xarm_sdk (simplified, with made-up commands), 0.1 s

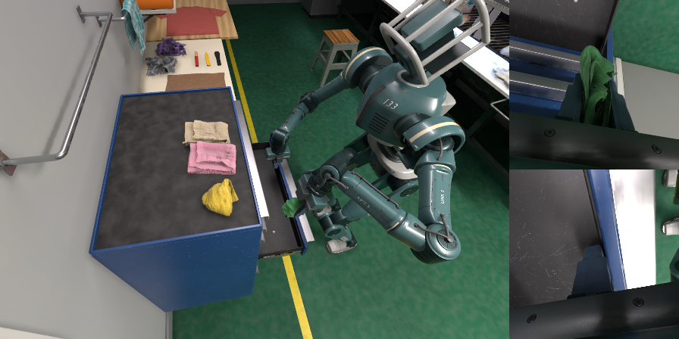R 416 -119 639, -1 -2 -100, -100 0 1, 0. L 467 271 897, 34 0 -94, -1 100 0, 23. Base. Camera 712 651 1639, -15 -60 -79, -98 19 4
right.set_servo_cartesian([415.6, -119.4, 638.8, 179.6, -1.1, -89.9])
right.set_gripper_position(0)
left.set_servo_cartesian([467.3, 271.2, 897.1, -179.8, 19.7, -179.6])
left.set_gripper_position(181)
base.move(0.0, 0.0, 0.0)

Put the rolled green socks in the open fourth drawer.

right.set_servo_cartesian([408.7, -120.4, 637.8, 179.3, -1.3, -90.0])
right.set_gripper_position(4)
left.set_servo_cartesian([467.2, 271.1, 897.3, -179.8, 19.8, -179.6])
left.set_gripper_position(168)
